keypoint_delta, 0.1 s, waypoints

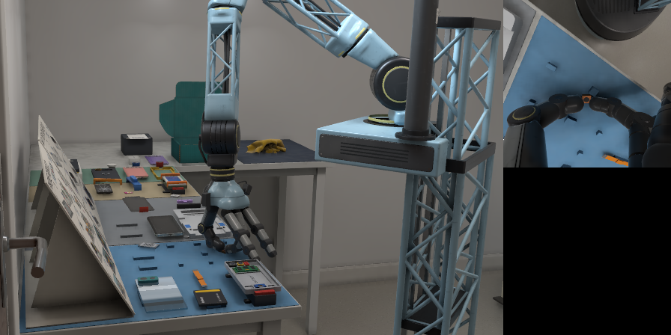R -47 528 1511, 6 100 -6, 75 -9 -66, 7, tips 0 -17 158, 30 121 160, 0 13 160, -30 121 160. Base. Camera 1336, 1 21 98, 100 -3 0

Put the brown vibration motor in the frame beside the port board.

R500494500505500495495501504t500503498i500492506m500493497r500492506 B500500500
